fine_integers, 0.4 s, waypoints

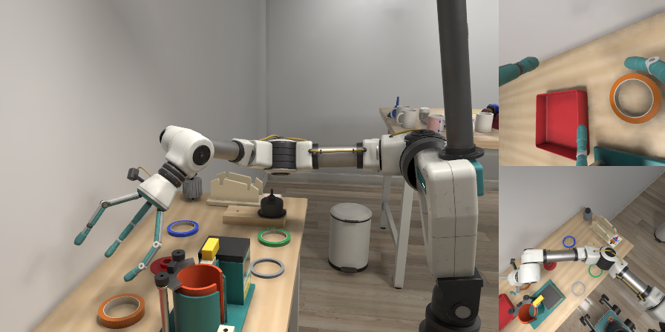R 758 257 154, 49 56 -67, -44 -50 -74, 125, tips 0 -69 199, 60 34 199, -60 34 199. Base. Camera 285 955 596, 22 -93 -30, -98 -22 -2
75763,25652,15436,-21778,8296,-3683,12506,0,-6912,19932,5963,3434,19924,-5967,3437,19926,0,0,0

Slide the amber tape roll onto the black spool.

76082,25372,4259,-21784,8300,-3686,12565,0,-6773,19931,5829,3340,19922,-5834,3343,19924,6,-13,1
